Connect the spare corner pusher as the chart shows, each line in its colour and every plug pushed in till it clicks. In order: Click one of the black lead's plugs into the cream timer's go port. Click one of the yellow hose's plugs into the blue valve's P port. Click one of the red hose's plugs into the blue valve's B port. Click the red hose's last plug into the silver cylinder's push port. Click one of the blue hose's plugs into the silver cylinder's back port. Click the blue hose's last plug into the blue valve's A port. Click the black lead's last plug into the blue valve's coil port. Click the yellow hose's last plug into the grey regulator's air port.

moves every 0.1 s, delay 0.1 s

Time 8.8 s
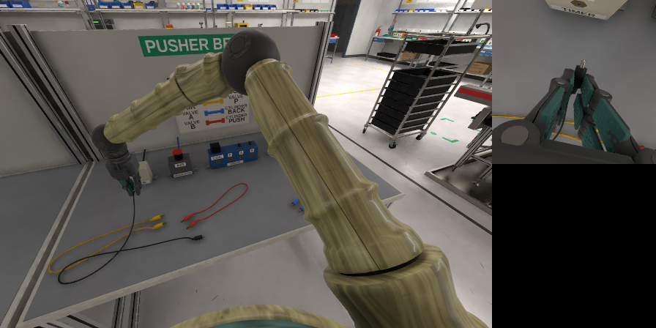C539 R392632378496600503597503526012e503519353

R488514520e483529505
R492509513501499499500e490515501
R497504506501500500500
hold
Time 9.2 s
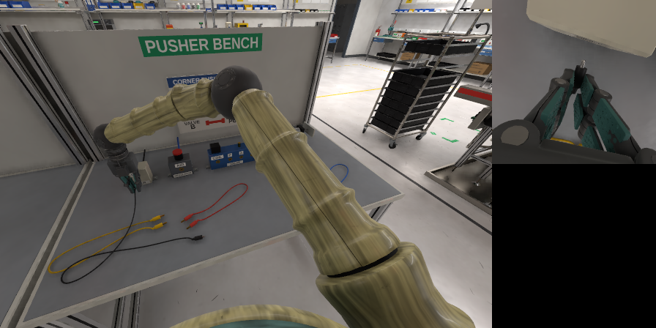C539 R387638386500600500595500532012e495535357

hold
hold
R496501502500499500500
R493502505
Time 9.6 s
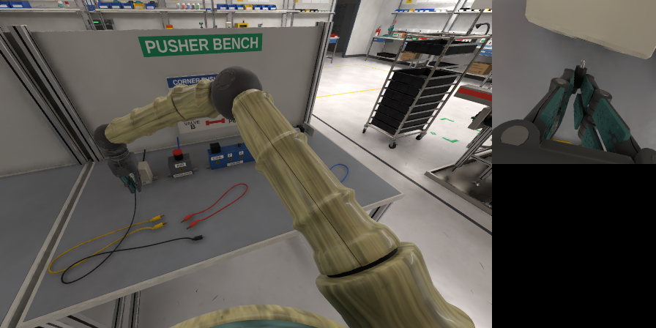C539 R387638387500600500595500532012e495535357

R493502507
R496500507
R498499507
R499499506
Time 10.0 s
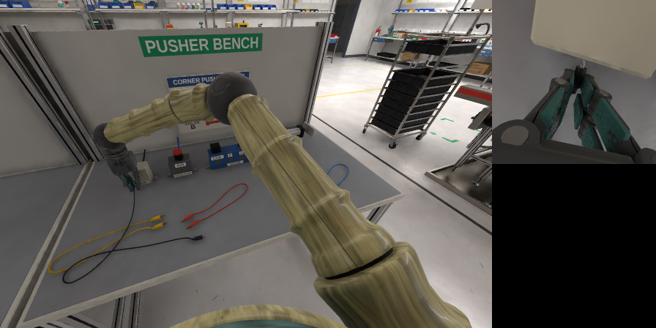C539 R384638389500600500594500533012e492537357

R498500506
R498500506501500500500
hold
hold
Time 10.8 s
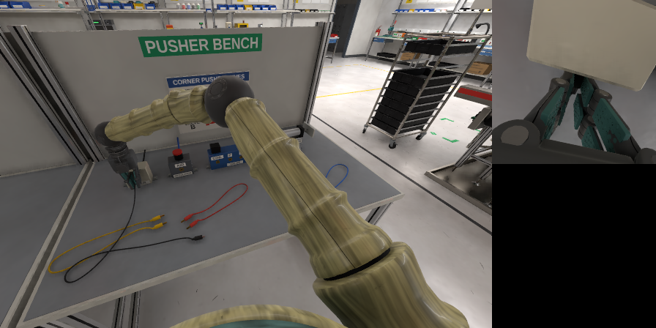C539 R383639393500600501594500533012e491539357

R497499508502499501500
hold
hold
R498499504501500501500
R499499501500500501500
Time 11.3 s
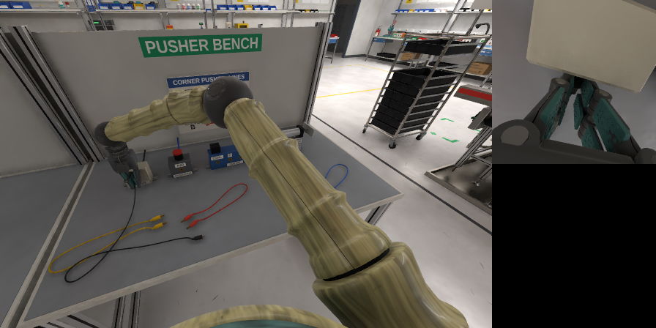C539 R383639393501600501594499533012e490540357

R500499499
R501499498500499500500
hold
hold
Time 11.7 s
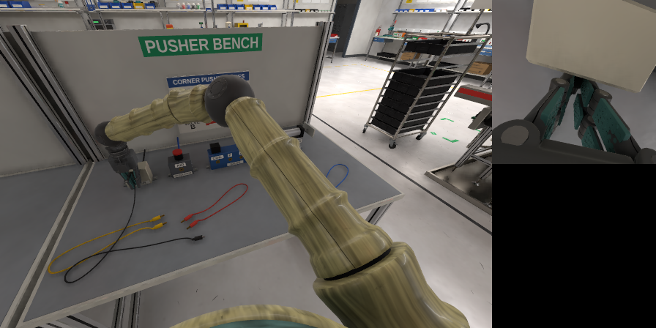C539 R384639393500600500594500533012e491539356

R500499499
hold
hold
hold
R500499500
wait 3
R500500499500500500516
hold
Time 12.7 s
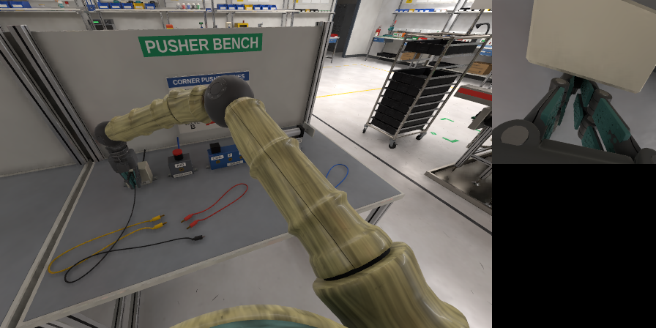C539 R384638393500600500594500533012e491539356

hold
hold
hold
hold
R504485491501502502500
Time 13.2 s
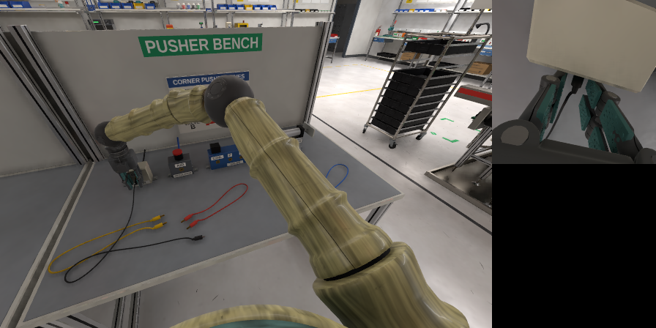C539 R384639393500600500594500533028e491539356

R508471483503505504500
R511470480507514511500e530450493
R512479480511522519500e533442487
R512487482510524521500e526442479
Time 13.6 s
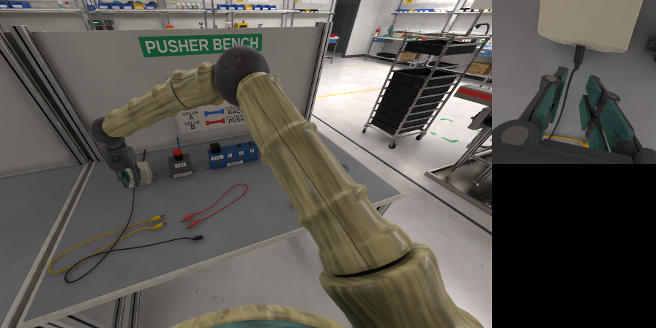C539 R387629386489599510598509519028e498525355

R511490482507523521500
R513493481502525519500
R517494476495530515500
R520497473490533512500
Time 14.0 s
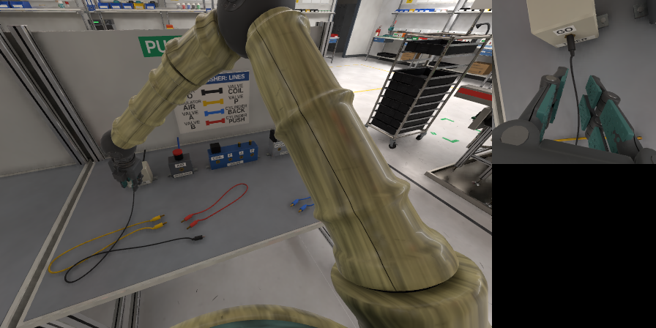C539 R393625378467591526591538483028e504500341

R521500472487534511500e489469460
R521503473485534507500
R521505475482533501500
R519507478480531495500e509504512
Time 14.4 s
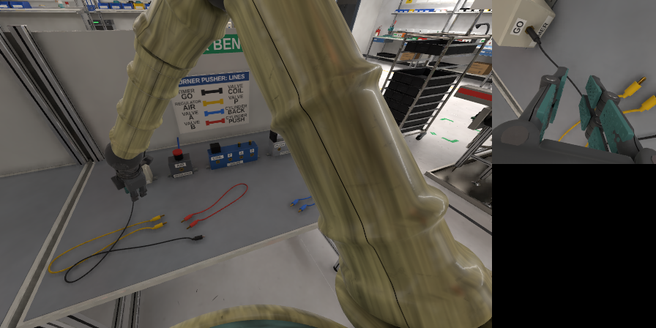C539 R402625366469591526563540434028e498485323

R517510480479529489500e508515523
R514512481481525485500e500519522
R511514483484520485500
R509515487489514489500
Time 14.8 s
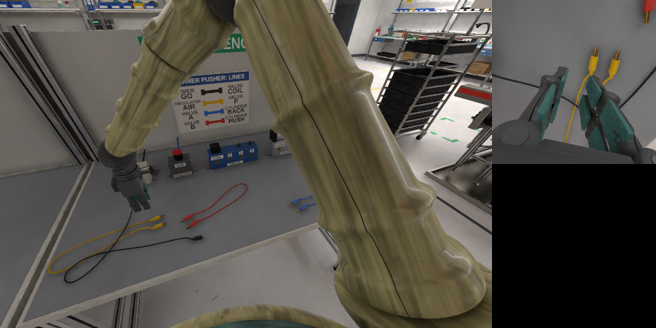C539 R410629357491599507533510406028e500489328

R506517491494507494500
R503513496498503497500
R501506498
hold
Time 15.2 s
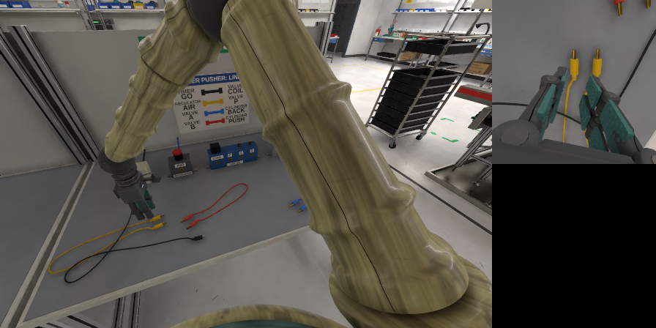C539 R412635354500600500523500403028e496494330

hold
R500500500
R500501501500498500500
R500503501500494500500
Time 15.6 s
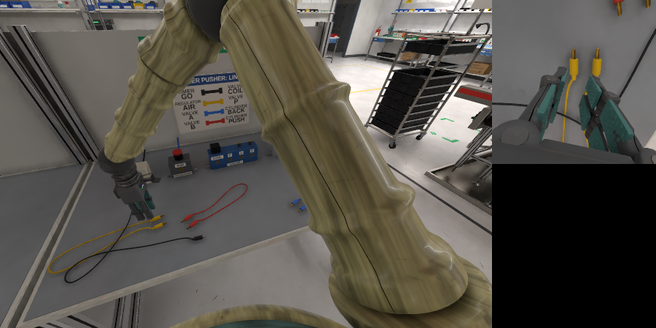C539 R412636354500600500524500403028e495494330

R500505501500491500500
R499507502500490500500e504509511
R499509502500491500500
R500512502500492500500
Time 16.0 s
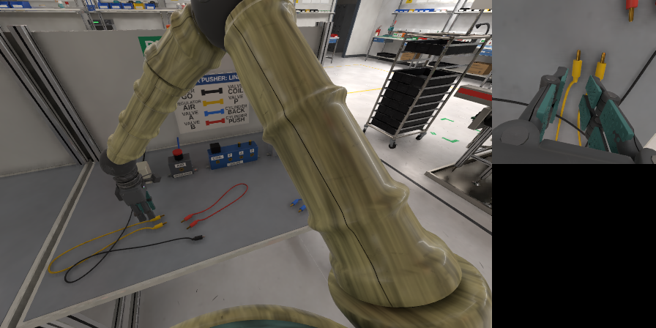C539 R412638354500600500536500407028e496496334

R500514501500495500500
R500515500500498500500
R500514500
R500511500
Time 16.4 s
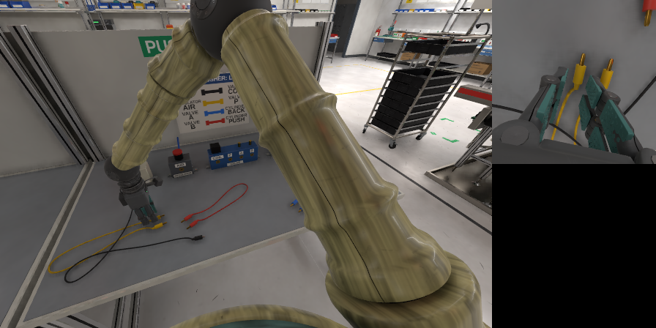C539 R412644355500600500542500409028e495500336

R500508500
R500504500
hold
R500500500500500500472
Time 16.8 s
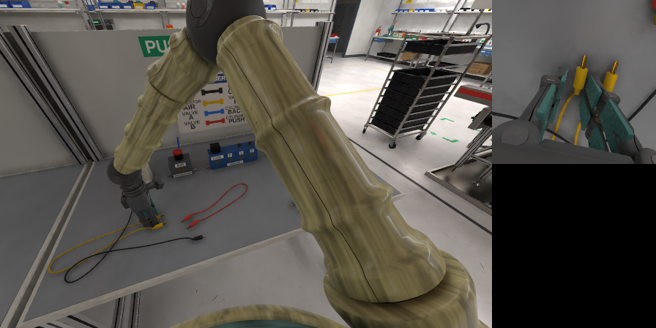C539 R412647355500600500542500409028e493502337

hold
hold
hold
hold
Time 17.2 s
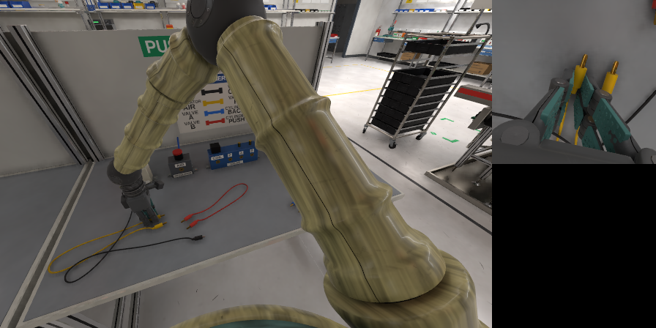C539 R412647355500600500542500409012e493502337

hold
R505483503501499502500e513489499
R511467507504496504500e526476495
R522463516511490511500
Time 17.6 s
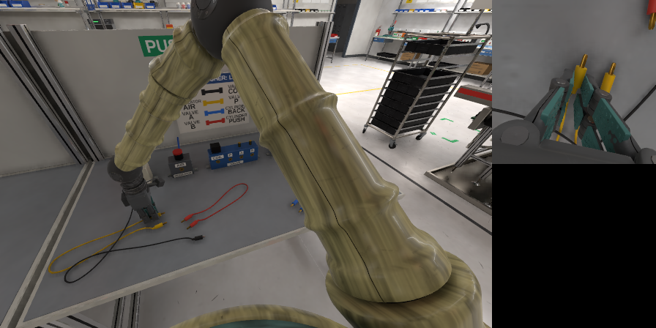C539 R414643356498600501543502410012e496500336

R531468524519484517500
R539474529522479515500
R544480531522476508500
R548486534517475499500e516478479
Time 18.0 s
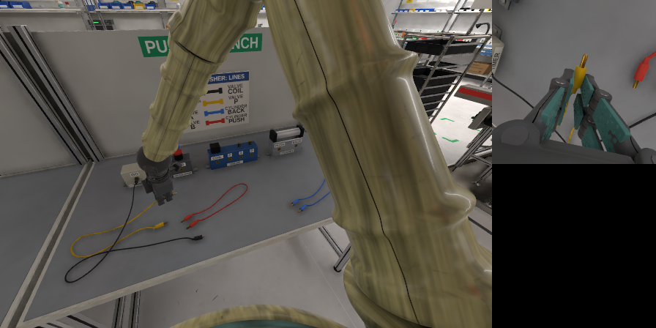C539 R428630367474593525562535430012e507481324

R551490536513476491500e539492511
R553495540511476487500e550500526
R553498539510476486500e551505527
R550500537510476486500e551508526
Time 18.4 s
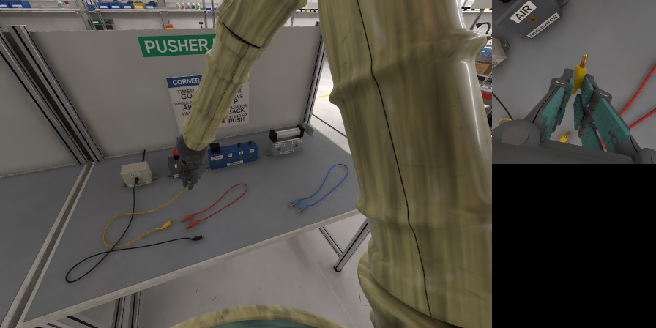C539 R450626383475591533587536466012e521476323

R549502538509476486500e550511525
R544505535505478487500e555519530
R539507531501481487500e559526533
R534507528498483487500e555532532
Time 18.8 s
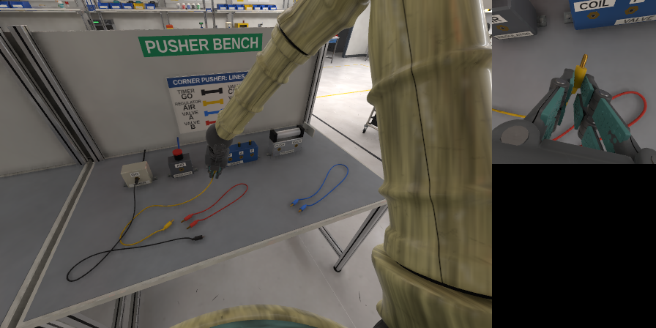C539 R471628398481592533598519502012e546481335

R528508524492485488500e552540533
R524509521487487488500e542544532
R522510521485487488500e528543529
R519514524485489491500e516543527
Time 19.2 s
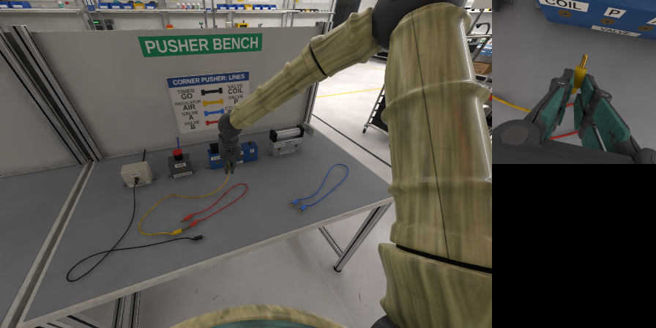C539 R483631408493598516597504522012e568498350

R514517527487492494500e505540525
R507515524492495496500e497528518
R501511518e493515510
R498504508e495506504
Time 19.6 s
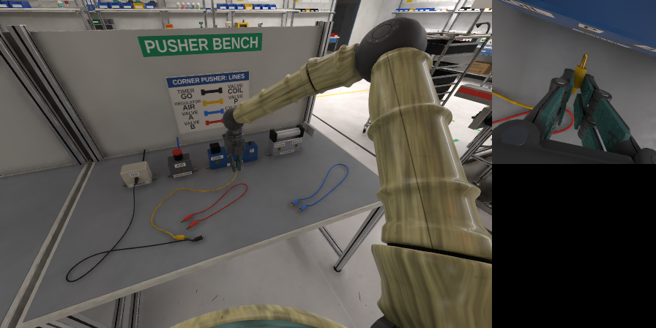C539 R489638419500600499595501532012e572515360

hold
R499499500
hold
hold
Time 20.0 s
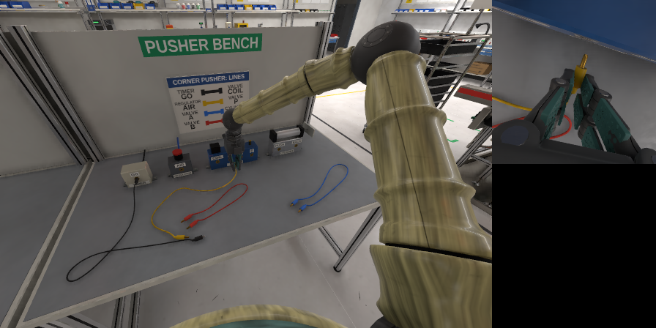C539 R488639420500600500595500532012e571516361

hold
hold
R499499499
hold
hold
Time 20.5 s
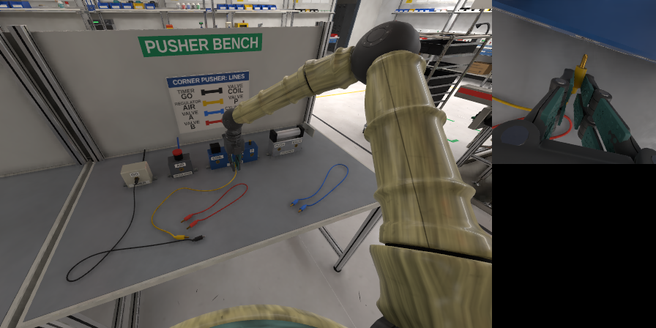C539 R488639420500600500595500532012e571516361

hold
R496500502
R492499504
R492499505
R496499505
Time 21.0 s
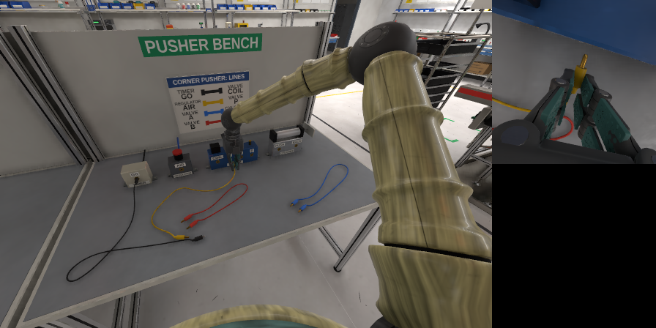C539 R486639421500600500595500532012e569517362

R498500505
R498500505
R498500506
R498500506
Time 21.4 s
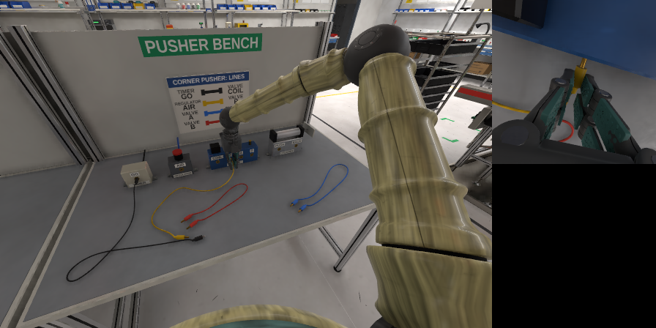C539 R485638423500600500595500533012e568518362

R498500504
hold
hold
R498500505
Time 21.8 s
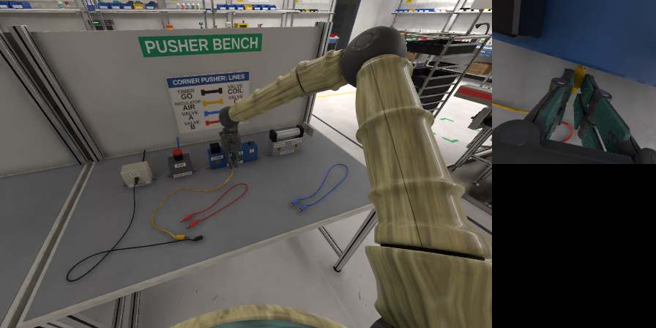C539 R485638425500600499595500532012e567518363

R497500508502500501500
R496500510
R496500509
R495500512503500501500
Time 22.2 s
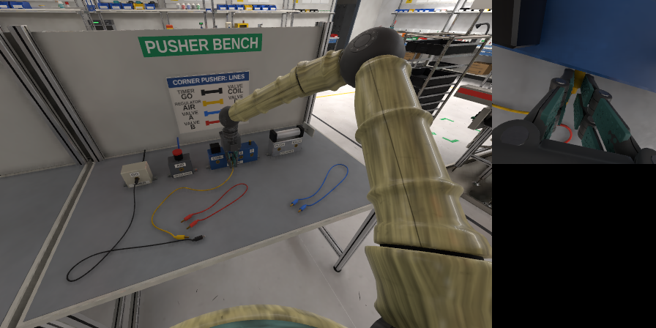C539 R484638426500600500595500532012e566519364

R495500514
hold
hold
R498499505501500501500e503502501
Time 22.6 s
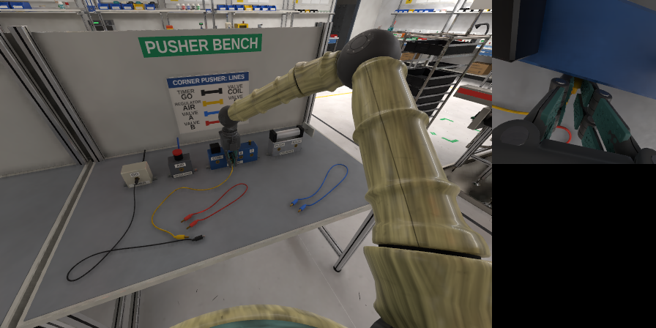C539 R484639428500600500595500532012e565519364

R499499501500500500500e504501500
R500500499
R500500498
R500500497
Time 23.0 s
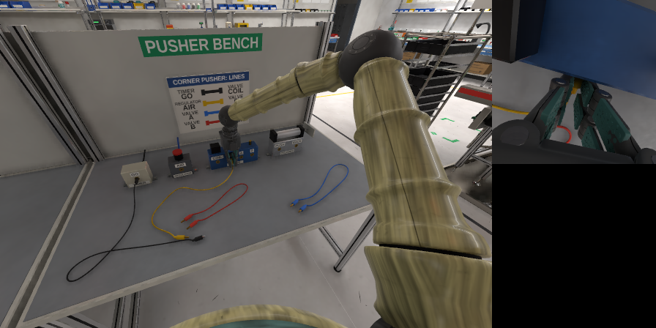C539 R484638427500600500595500532012e566520364

hold
hold
R500499499
hold
hold
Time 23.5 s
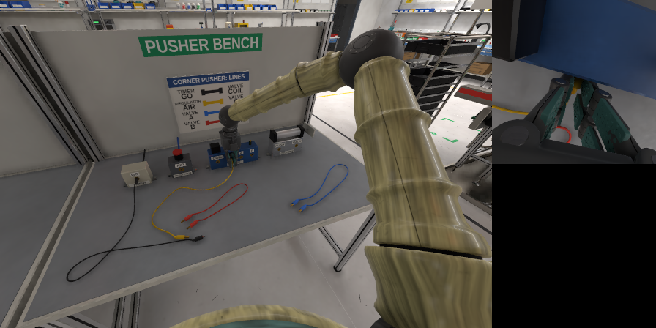C539 R484638427500600500595500532012e567519364

hold
R500499500
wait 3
R500500499500500500516
hold
hold
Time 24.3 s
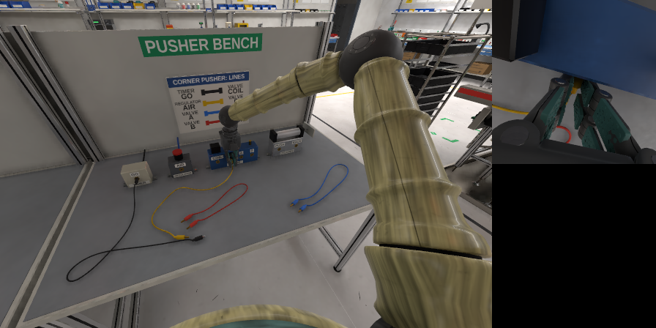C539 R484639427500600500595500532019e566520364

R500499500
hold
hold
R499498498
R499486489501499500500
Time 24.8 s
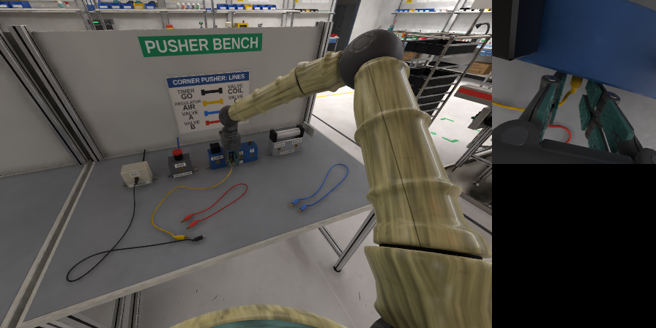C539 R484638427500600500595500532028e567519364

R498475478503496501500
R494473470512487504500e517467478
R489479467521478506500e517461473
R487485466524473505500e506459470
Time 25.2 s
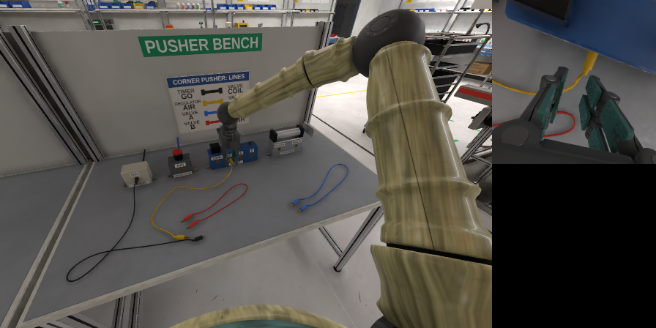C539 R483630419497600508591499541028e571510358

R485489465523471502500e494460471
R483492461517468498500e490470477
R482494458511466493500e491480485
R482497457508465490500e490487490
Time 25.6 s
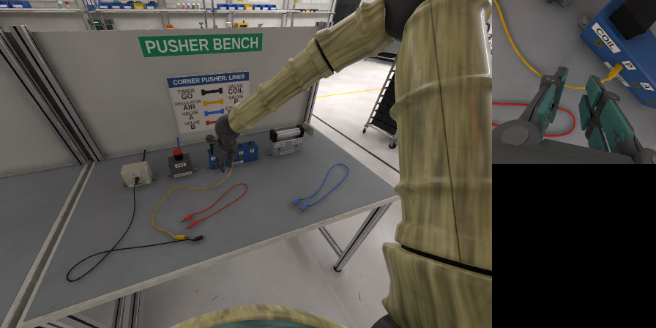C539 R477625403483592535565483574028e570493346

R481499457506464488500e489490493
R481501456506464488500e486492494
R481503456505464488500e484493495
R482505458501465487500e485498500
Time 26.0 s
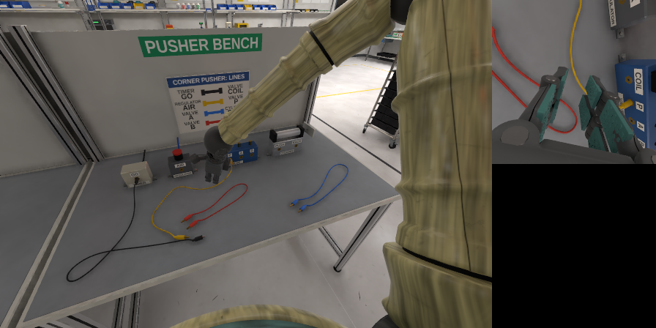C539 R468624384479591535513467594028e564488341

R483507460496467485500e491510510
R486509465490471484500e499526523
R488510469486474483500e498534530
R489512471485478485500e490533528
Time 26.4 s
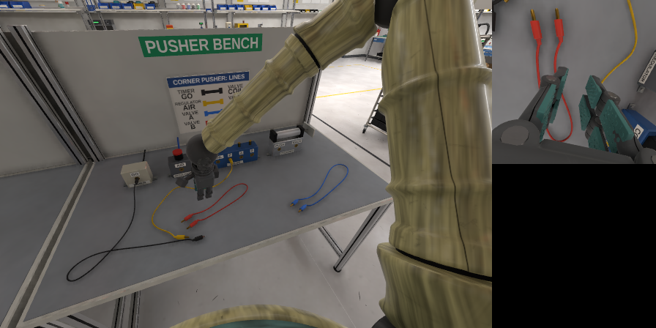C539 R461627367485597521460475588028e560491345

R489515472487483488500e483528522
R492516480492490493500
R495515489496496497500
R498509495
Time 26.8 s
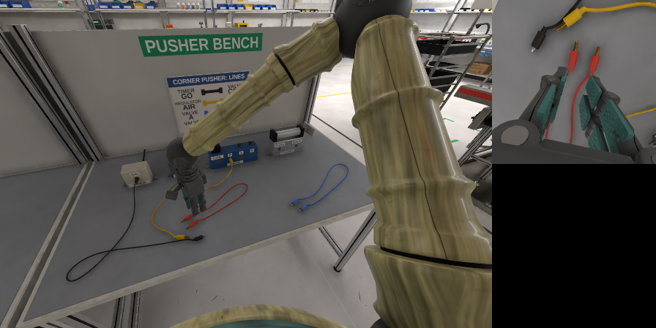C539 R457633355500600501435499576028e553502354

hold
R500500500
hold
hold
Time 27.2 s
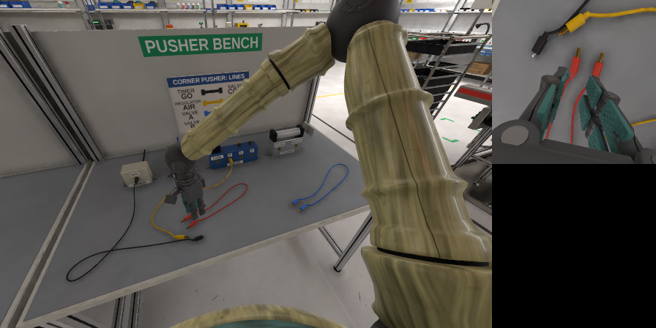C539 R456635354500600500434500576028e551504355

hold
R500508497500501500500
R501517494500503500500
R500522495
R500521497500501500500e490508506
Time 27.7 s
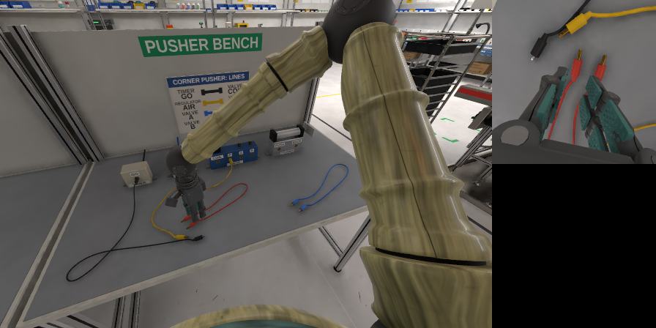C539 R456639353500600500436500577028e549505356

R500517498e493508506
R500512499e495506504
R500507500e497503502
Re499501500
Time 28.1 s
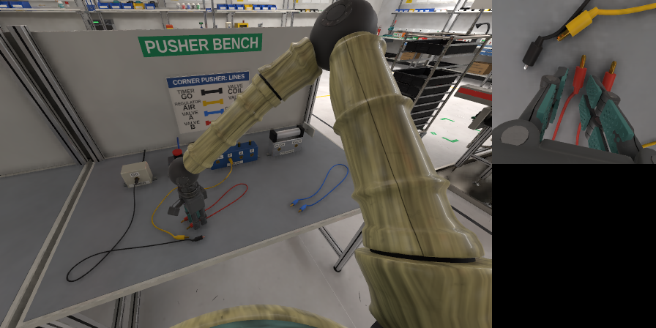C539 R456647352500600499437501577028e545508358

R500500500
R500500500501501500472
hold
R500500500500500500500
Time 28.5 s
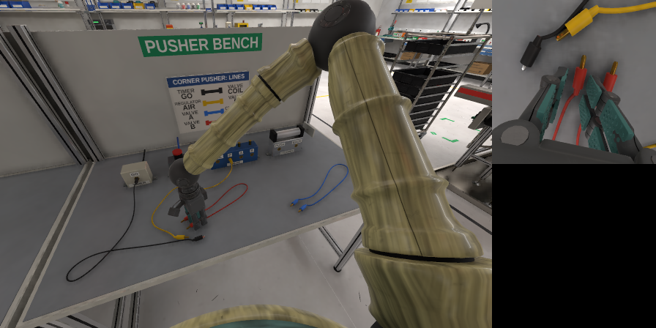C539 R456647352500600500437500578028e545508358

R500500500
hold
hold
R502485503501501501500
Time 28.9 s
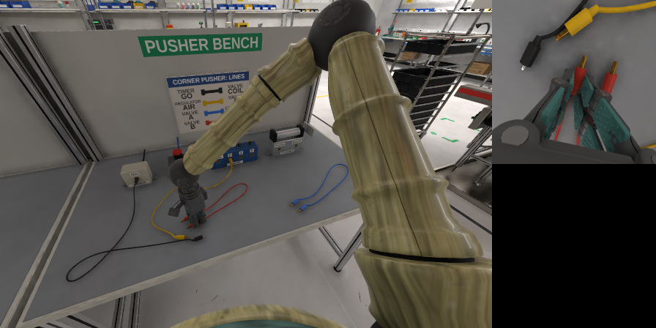C539 R456647352500600500437500578012e545508358

R507470507503503503500e523482489
R515465516508510508500e532470480
R521469525514517513500e531459469
R523476528515521516500e525460466
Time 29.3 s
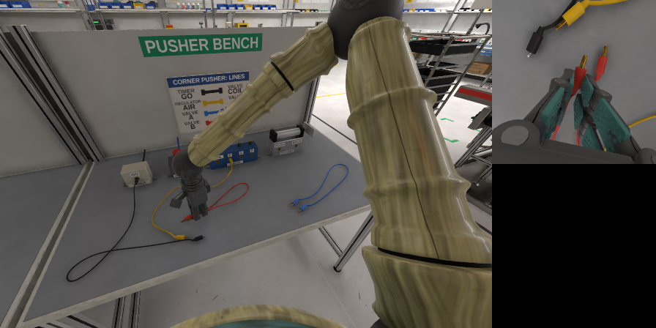C539 R460638356494600506443491582012e553500353

R524482526514522516500e524472474
R527486530509526513500e533491487
R534488538502530511500e541503495
R538491543498533510500e542507498
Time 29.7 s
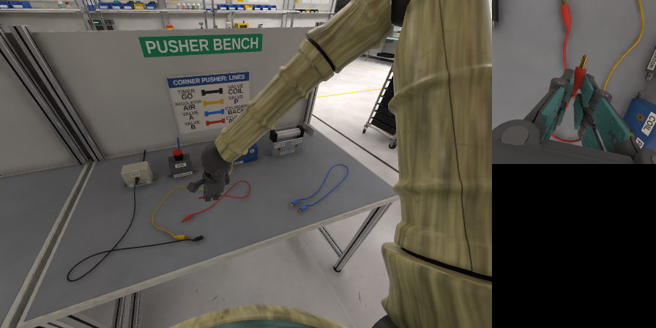C539 R471629369479593530479465592012e567489343

R539493543497533509500e537508498
R539497543496533508500e533510499
R538499544496533509500e530512500
R538502544497534509500e527513502
